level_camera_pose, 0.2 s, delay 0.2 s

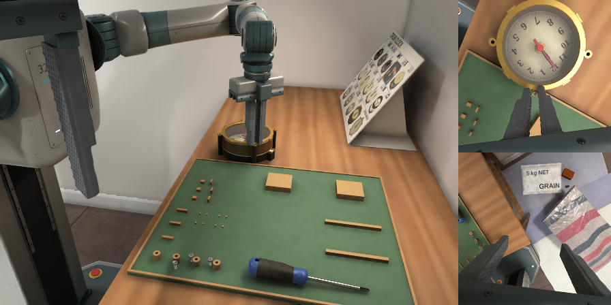R -156 161 216, 0 100 0, -74 0 -67, 92. L 64 427 853, -1 100 0, 90 1 44, 13. Base. Camera 508, 0 48 88, 100 0 0
R461540304500600500426500433092 L516607463499600500590501544013 B500500500

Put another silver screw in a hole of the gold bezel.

L512598453499600499572501569013
